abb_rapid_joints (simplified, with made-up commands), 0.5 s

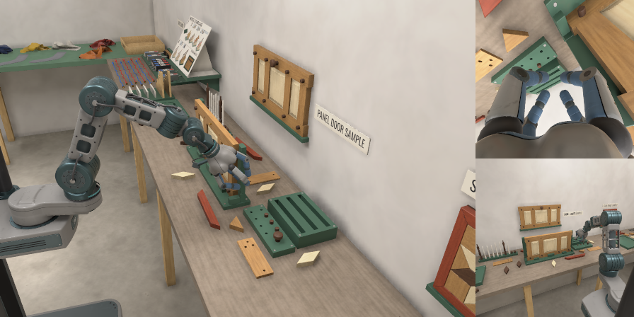R joints 12 1 15 107 -9 20 -22, 742 -97 164, 63 2 -78, 75 27 61, 36, tips 0 -28 157, 27 0 158, 0 27 158, -27 0 157. Torso joints 594. Base. Camera 390 -1197 888, 26 84 -49, 96 -28 2
MoveAbsJ [11.9,0.6,14.9,107.3,-9.3,19.6,-22.3], v10, fine, tool0;
g_MoveTo 36.0;
Set_thumb [0.0,-27.7,157.4];
Set_index [27.3,0.0,157.7];
Set_middle [0.0,27.3,157.6];
Set_ring [-27.2,0.0,157.4];
Set_torso [593.7];
Set_base [0.0,0.0,0.0];

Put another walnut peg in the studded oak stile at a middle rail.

MoveAbsJ [21.1,-2.6,36.7,100.3,-19.6,-8.7,-61.6], v300, fine, tool0;
g_MoveTo 35.8;
Set_thumb [0.0,-27.9,157.1];
Set_index [28.0,0.0,156.9];
Set_middle [0.0,27.0,157.2];
Set_ring [-27.2,0.0,157.3];
